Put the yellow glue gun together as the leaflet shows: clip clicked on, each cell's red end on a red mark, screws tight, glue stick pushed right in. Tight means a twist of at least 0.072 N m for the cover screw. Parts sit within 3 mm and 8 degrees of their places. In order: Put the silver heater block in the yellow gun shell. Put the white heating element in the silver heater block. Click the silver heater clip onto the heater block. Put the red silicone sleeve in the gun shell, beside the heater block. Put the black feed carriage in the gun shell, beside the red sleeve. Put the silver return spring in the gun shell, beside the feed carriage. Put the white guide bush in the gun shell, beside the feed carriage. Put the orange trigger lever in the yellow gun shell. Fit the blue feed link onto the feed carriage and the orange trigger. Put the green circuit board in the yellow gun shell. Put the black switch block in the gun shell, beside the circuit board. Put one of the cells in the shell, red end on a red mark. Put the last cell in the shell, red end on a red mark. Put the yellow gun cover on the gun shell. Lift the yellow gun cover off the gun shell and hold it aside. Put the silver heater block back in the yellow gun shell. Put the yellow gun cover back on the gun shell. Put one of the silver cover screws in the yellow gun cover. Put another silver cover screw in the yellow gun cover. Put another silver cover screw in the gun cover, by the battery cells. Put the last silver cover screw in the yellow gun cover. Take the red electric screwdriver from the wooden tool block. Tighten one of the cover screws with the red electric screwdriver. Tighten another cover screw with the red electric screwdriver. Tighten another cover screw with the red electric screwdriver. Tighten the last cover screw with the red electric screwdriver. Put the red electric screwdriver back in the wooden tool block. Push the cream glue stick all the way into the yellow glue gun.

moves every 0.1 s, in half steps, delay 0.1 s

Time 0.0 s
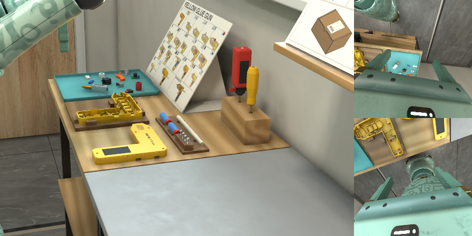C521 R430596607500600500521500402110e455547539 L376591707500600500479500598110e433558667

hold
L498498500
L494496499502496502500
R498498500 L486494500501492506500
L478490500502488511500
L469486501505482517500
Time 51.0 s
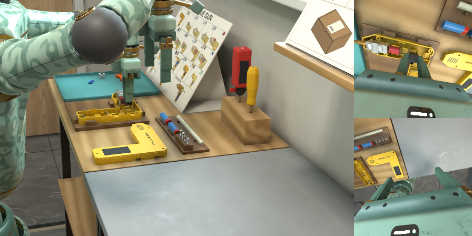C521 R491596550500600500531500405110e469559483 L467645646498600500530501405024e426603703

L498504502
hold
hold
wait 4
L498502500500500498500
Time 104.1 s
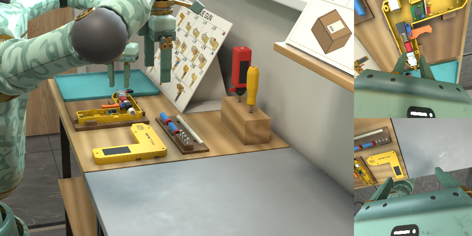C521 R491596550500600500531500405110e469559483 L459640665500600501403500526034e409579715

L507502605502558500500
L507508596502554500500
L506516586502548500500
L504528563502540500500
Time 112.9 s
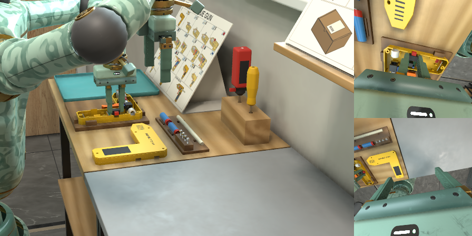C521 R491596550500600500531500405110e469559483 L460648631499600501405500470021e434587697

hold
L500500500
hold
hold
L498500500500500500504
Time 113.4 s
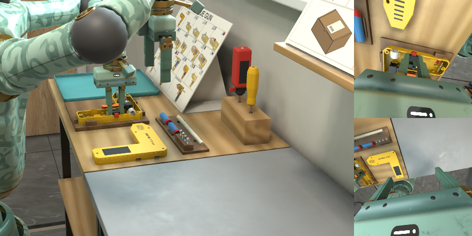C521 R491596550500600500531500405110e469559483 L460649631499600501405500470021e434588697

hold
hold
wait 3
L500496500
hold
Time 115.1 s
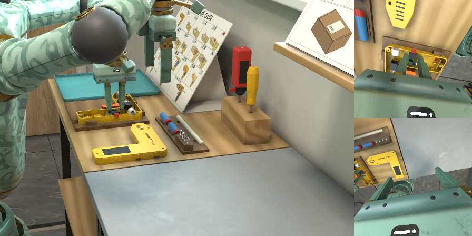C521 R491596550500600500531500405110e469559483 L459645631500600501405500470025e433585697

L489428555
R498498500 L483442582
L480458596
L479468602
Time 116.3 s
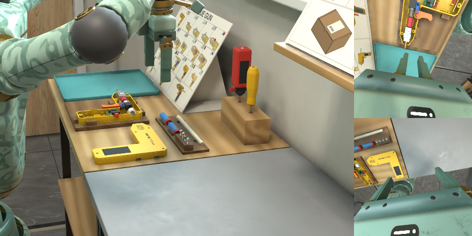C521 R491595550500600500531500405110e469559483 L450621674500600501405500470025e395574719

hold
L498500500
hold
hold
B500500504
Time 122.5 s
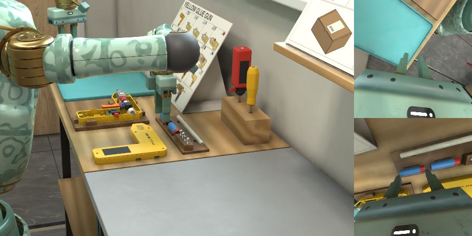C521 R492652630500600499530499405064e503585559 L416621698499600501418500442025e350574724

R496454499500508500500
R492454499500520500500
R478456500500534500500
R460462499500546500500
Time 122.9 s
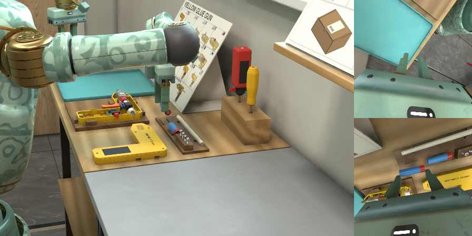C521 R492644630500600499526499403064e503580559 L416621698499600501418500442025e350574724

R439474500500556500500
R427486500500560500500
R423494500500564500500
R421498499500566502500
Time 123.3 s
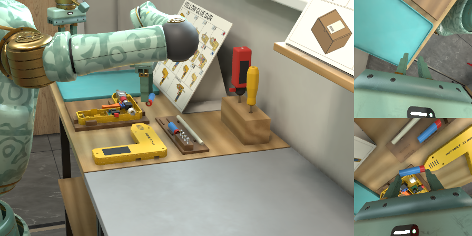C521 R482637630501600500488500401064e502579561 L416621698499600501418500442025e350574724

R423498502500564502500e496530534
R421500501500566500500e493530541
R421504499500566500500
R423508500500564500500
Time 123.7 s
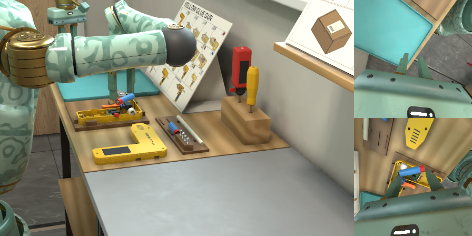C521 R462637630500600500437500422064e501584569 L416621698499600501418500442025e350574724

R433516499500558500500
R447524500500550502500
R467528501500538502500
R484524499500526500500
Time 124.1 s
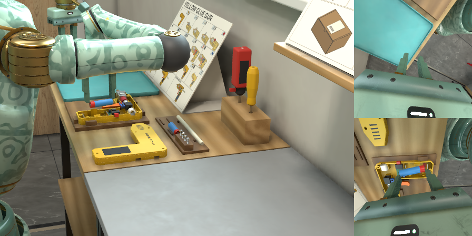C521 R449640630500600500411500453064e498591578 L416621698499600501418500442025e350574724

R494518499500514500500
R498512500
R500506500
R500504498
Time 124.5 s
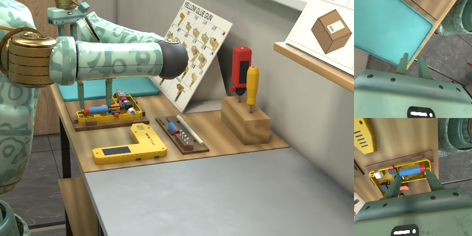C521 R445645630500600500405500469064e497595580 L416621698499600501418500442025e350574724

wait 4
R500500500
hold
hold
hold
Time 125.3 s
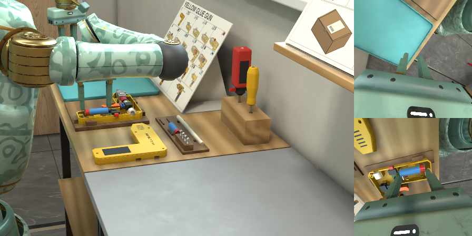C521 R445646630500600500405500469064e497595579 L416621698499600501418500442025e350574724

R498502500
R498506500
R500508502500502498500
R500510502
R498510500
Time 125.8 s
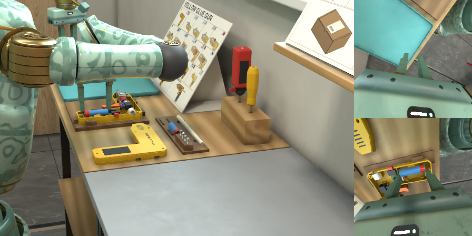C521 R445647631500600500405500470064e497596580 L416621698499600501418500442025e350574724

R498508498
R500506498
R500504500
hold
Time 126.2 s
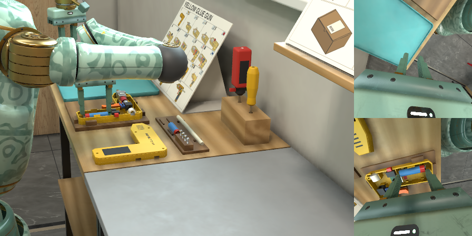C521 R445649631501600500405500470064e497597580 L416621698499600501418500442025e350574724

hold
hold
R498496498
R498494500
R500494498
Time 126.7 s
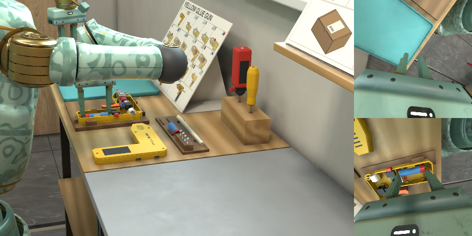C521 R445649631501600500405500470064e497597580 L416621698499600501418500442025e350574724

R501494496
hold
R498496500
hold
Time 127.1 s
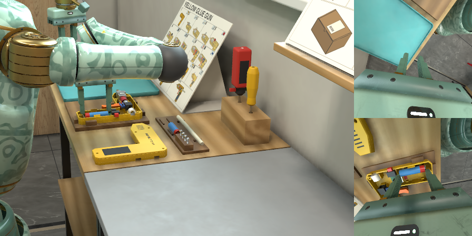C521 R445649630501600500405500470064e497597580 L416621698499600501418500442025e350574724

hold
hold
R500498498500500502500
hold
hold
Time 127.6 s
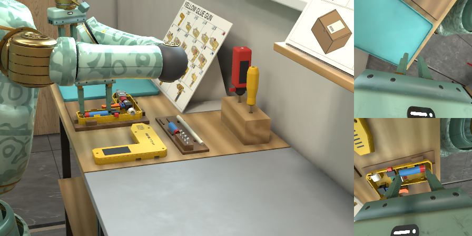C521 R445648630500600500405500470064e497597579 L416621698499600501418500442025e350574724

hold
R500502500
R498504498
R498504498
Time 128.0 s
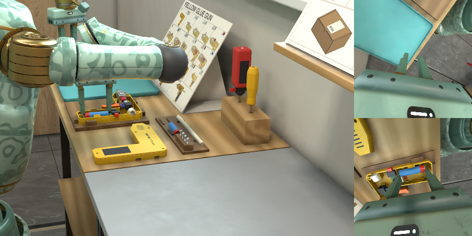C521 R445649630500600500405500470064e497597579 L416621698499600501418500442025e350574724

R500504500500502500500
hold
R498500498
R498500498
hold
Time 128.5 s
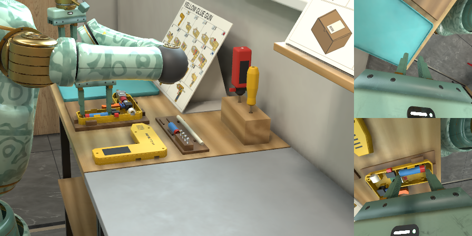C521 R445649630500600500404500471064e497598579 L416621698499600501418500442025e350574724

hold
R500500498500500500504
hold
hold
hold
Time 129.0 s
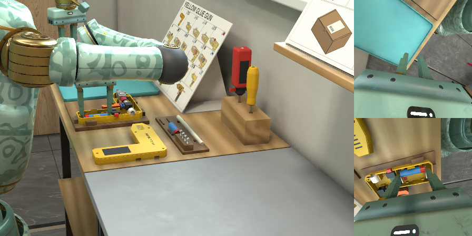C521 R445650630500600500404500471068e497598579 L416621698499600501418500442025e350574724

hold
hold
R498480500
R500464498500502500500
R509460495500514500500e503486492
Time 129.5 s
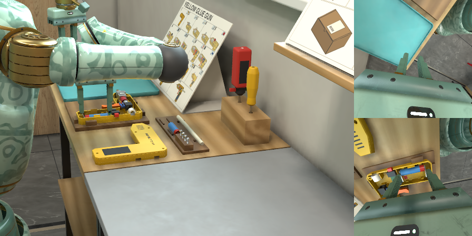C521 R445647630500600500404499471068e497597579 L416621698499600501418500442025e350574724

R524466492500526500503e507492481
R543478483500540500500
R562488478500550500500
R575494474500556500500
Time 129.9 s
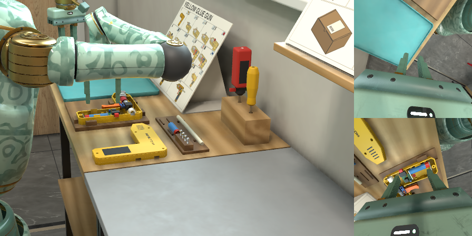C521 R453641628499600500400499495071e499594574 L416621698499600501418500442025e350574724

R584496471500562498500
R586498469498564498500
R584498469498564500500
R584498469500564500500
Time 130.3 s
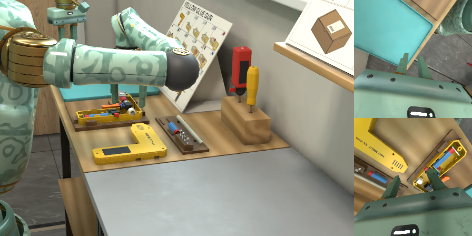C521 R472640622499600500409500542071e503595559 L416621698499600501418500442025e350574724

R584500471500562498500
R586502471500562498500
R581506473500562498500
R567518476500556498500
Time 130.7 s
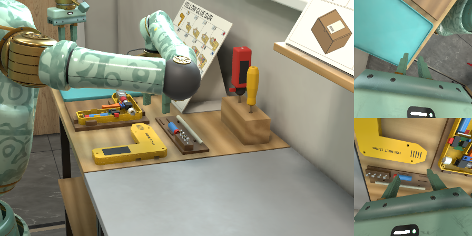C521 R491641615500600500440500580071e503596545 L416621698499600501418500442025e350574724

R550530482498544498500e495526479
R530530489498532500500
R513526496500522500500
R502514498
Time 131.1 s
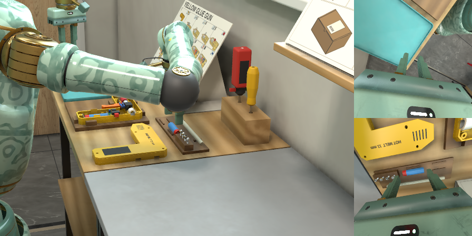C521 R501647612499600499467500595071e502601540 L416621698499600501418500442025e350574724

R498508500500502498500
hold
R498502500
hold
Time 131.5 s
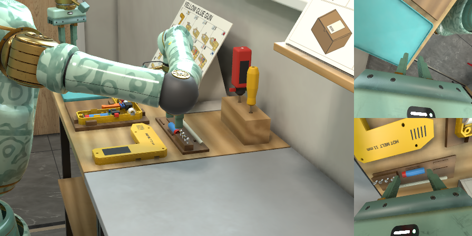C521 R501649612500600500470500595071e502602540 L416621698499600501418500442025e350574724

hold
hold
R500506500
R502512500
R502512500
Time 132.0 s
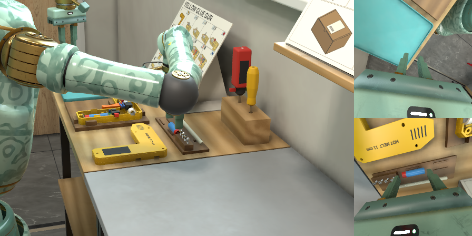C521 R501649612500600500470500595071e502603540 L416621698499600501418500442025e350574724

R500510500
R498506500
R500504500
hold
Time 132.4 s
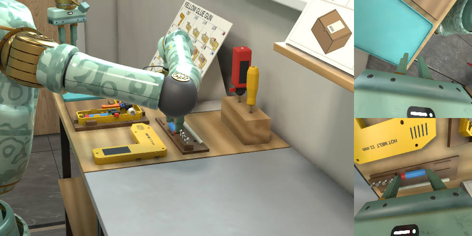C521 R501652612500600500470500595071e502604540 L416621698499600501418500442025e350574724

hold
R498500498500500500490
hold
hold
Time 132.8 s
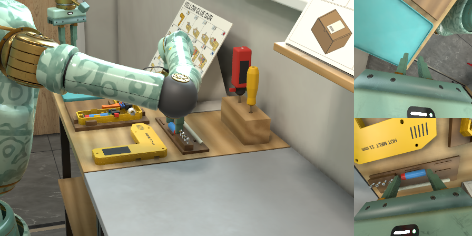C521 R501652612500600500470500595064e502604540 L416621698499600501418500442025e350574724

hold
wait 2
R500480500
R498460502500498500500
R494450501500488500500
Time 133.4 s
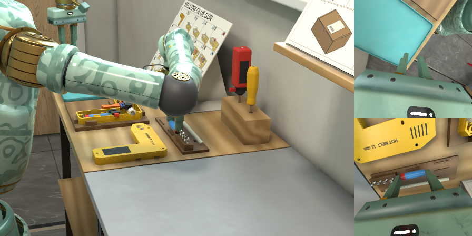C521 R501650612500600500470500595064e502603540 L416621698499600501418500442025e350574724

R487448504500478500500
R468454511500466500500
R444464521500452500500
R424476528500442500500
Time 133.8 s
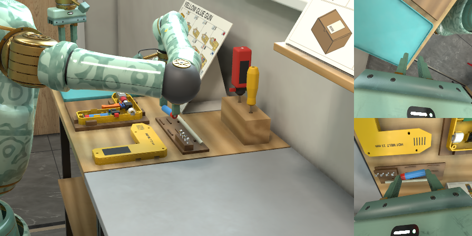C521 R496639614500600500450500587064e503597542 L416621698499600501418500442025e350574724

R414488533500438500500
R407496535500434500500
R405498535500434502500
R407498535500434502500
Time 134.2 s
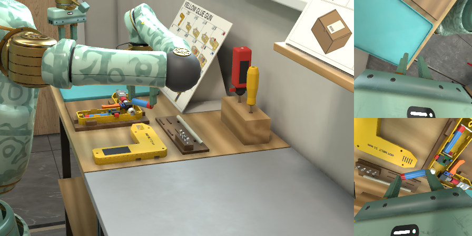C521 R476637621501600500415501553064e503594553 L416621698499600501418500442025e350574724

R407500535500436502500
R409502536500436500500
R409504534500436500500
R422514528500444502500e477510567
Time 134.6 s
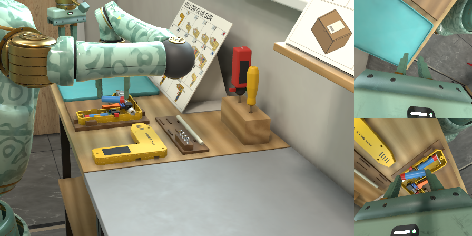C521 R458637628501600499401501511064e501592570 L416621698499600501418500442025e350574724

R442524523502454502500
R465528515502466502500
R485526506500478502500
R494518501
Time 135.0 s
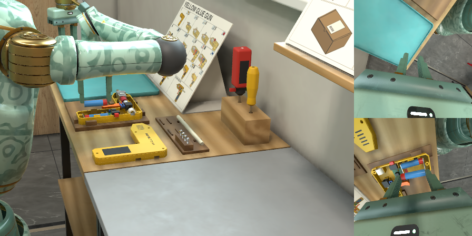C521 R445643633500600499404500473064e496594582 L416621698499600501418500442025e350574724

R498510500502498500500
R500506500
R500504500
hold
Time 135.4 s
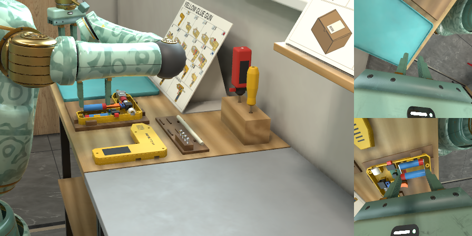C521 R444645633500600500405500470064e496595582 L416621698499600501418500442025e350574724

hold
hold
R500500498
hold
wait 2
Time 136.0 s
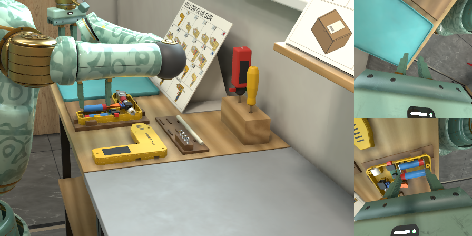C521 R445646633500600500405500470064e496596582 L416621698499600501418500442025e350574724

R498502500
R498506500
R498510498498500498500
R498510498
R498510500500500500500
